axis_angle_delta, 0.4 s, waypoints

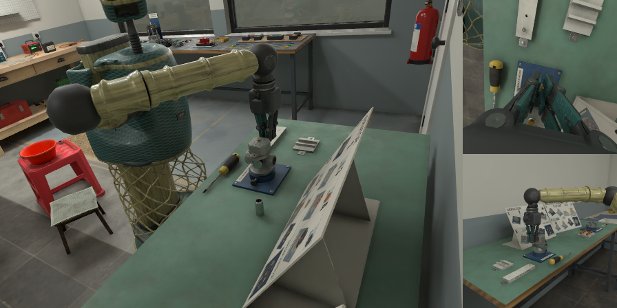R 699 -204 121, 0 0 -100, 100 -10 0, 7. Camera 1047 -978 574, -46 73 -51, 88 46 -13

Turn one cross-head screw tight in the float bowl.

position: 0.4 -0.1 -0.2; rotation: 0.01 0.00 -1.00 11.1; gripper: 0.0
